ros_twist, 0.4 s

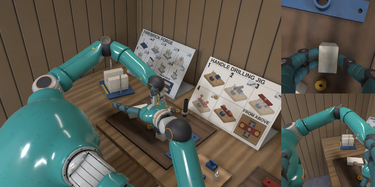R 301 -92 362, 1 99 -14, 100 -2 -1, 126, tips 0 -75 146, 12 74 147, -12 74 147. L 490 -3 63, 6 -17 -98, -95 -32 -1, 26, tips 0 22 144, 12 -21 146, -12 -21 146. Base. Camera -75 -728 895, 43 70 -57, 85 -53 0

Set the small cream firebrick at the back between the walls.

right_twist: {linear: {x: 0.000, y: 0.000, z: 0.000}, angular: {x: 0.00, y: 0.00, z: 0.00}}
right_gripper: {position: 0.126}
right_thumb: {thumb_x: 0.000, thumb_y: 0.000, thumb_z: 0.000}
right_index: {index_x: 0.000, index_y: 0.000, index_z: 0.000}
right_middle: {middle_x: 0.000, middle_y: 0.000, middle_z: 0.000}
left_twist: {linear: {x: 0.001, y: 0.014, z: 0.053}, angular: {x: 0.00, y: 0.00, z: 0.07}}
left_gripper: {position: 0.011}
left_thumb: {thumb_x: 0.000, thumb_y: 0.000, thumb_z: 0.000}
left_index: {index_x: 0.000, index_y: 0.000, index_z: 0.000}
left_middle: {middle_x: 0.000, middle_y: 0.000, middle_z: 0.000}
cmd_vel: {linear: {x: 0.000, y: 0.000}, angular: {z: 0.000}}
